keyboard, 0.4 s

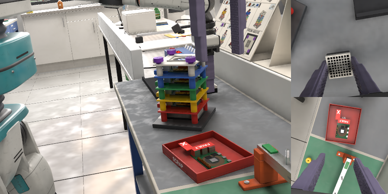R 118 130 631, 0 100 0, 92 0 38, 64. L 162 338 1106, 0 100 0, -17 0 99, 49. Base. Camera 379, -3 30 95, 99 11 0

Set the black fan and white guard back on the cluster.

L> a11 r98 s22 e8 x10
